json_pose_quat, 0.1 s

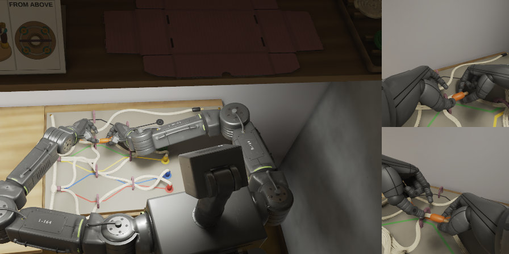R 516 157 24, 10 55 -83, 98 -18 0, 5, tips 11 27 105, 13 50 106, 5 37 57, -8 35 51, -18 34 46. L 521 199 56, -7 -57 -82, -99 13 0, 15, tips 13 -20 105, 13 -57 105, 6 -37 58, -8 -34 51, -18 -34 46. Base. Camera -323 307 1385, 50 -27 -82, -28 -95 14
{"right": {"position": [0.516, 0.157, 0.024], "rotation": [0.190, -0.734, -0.612, -0.225], "gripper": 0.005, "thumb": [0.011, 0.027, 0.105], "index": [0.013, 0.050, 0.106], "middle": [0.005, 0.037, 0.057], "ring": [-0.008, 0.035, 0.051], "little": [-0.018, 0.034, 0.046]}, "left": {"position": [0.521, 0.199, 0.056], "rotation": [0.227, 0.629, -0.716, 0.200], "gripper": 0.015, "thumb": [0.013, -0.020, 0.105], "index": [0.013, -0.057, 0.105], "middle": [0.006, -0.037, 0.058], "ring": [-0.008, -0.034, 0.051], "little": [-0.018, -0.034, 0.046]}, "base": [0.000, 0.000, 0.000]}

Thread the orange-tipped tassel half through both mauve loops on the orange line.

{"right": {"position": [0.512, 0.126, 0.031], "rotation": [0.188, -0.732, -0.615, -0.223], "gripper": 0.000, "thumb": [0.013, 0.034, 0.103], "index": [0.014, 0.043, 0.104], "middle": [0.005, 0.037, 0.056]}, "left": {"position": [0.516, 0.156, 0.058], "rotation": [0.227, 0.628, -0.717, 0.200], "gripper": 0.012, "thumb": [0.013, -0.021, 0.104], "index": [0.012, -0.057, 0.106], "middle": [0.005, -0.036, 0.061], "ring": [-0.008, -0.034, 0.055], "little": [-0.018, -0.034, 0.048]}}
